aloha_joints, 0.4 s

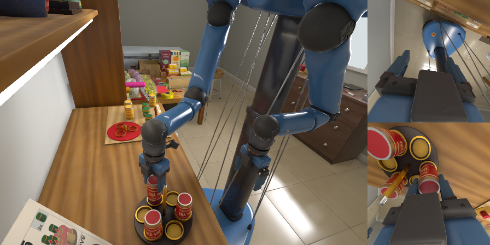R joints -37 26 74 0 -99 8, 487 96 110, 1 1 -100, 49 -87 0, 49. L joints 0 -46 143 0 -97 0, 166 217 131, 0 0 -100, 0 -100 0, 94. Torso joints 807. Base. Camera 629 516 645, -42 -74 -53, -89 45 8
[0.003, -0.801, 2.494, 0.000, -1.693, -0.001, 1.00, -0.652, 0.446, 1.283, 0.003, -1.719, 0.141, 0.53, 0.807, 0.000, 0.000, 0.000]

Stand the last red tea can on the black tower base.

[0.004, -0.801, 2.494, 0.000, -1.692, -0.002, 1.00, -0.658, 0.460, 1.231, -0.001, -1.692, 0.147, 0.40, 0.807, 0.000, 0.000, 0.000]
